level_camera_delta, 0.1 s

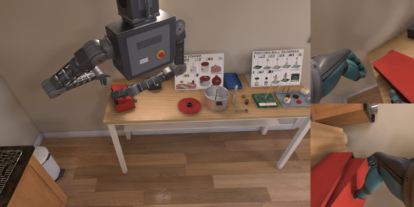R -352 1103 1270, -25 66 71, -96 -5 -29, 86, tips 10 -1 124, 21 100 126, 4 99 125, -12 95 122. L -454 1019 1330, -2 100 8, 12 8 -99, 0, tips 14 -44 124, 22 -53 126, 5 -53 125, -12 -51 122. Base. Camera 1221, -4 69 73, 100 6 0

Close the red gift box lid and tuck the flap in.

R499504500496500510509t511491500i500499499m500500500r500504500 L501500500t501496499i499504499m500500500r500500500 B500500500
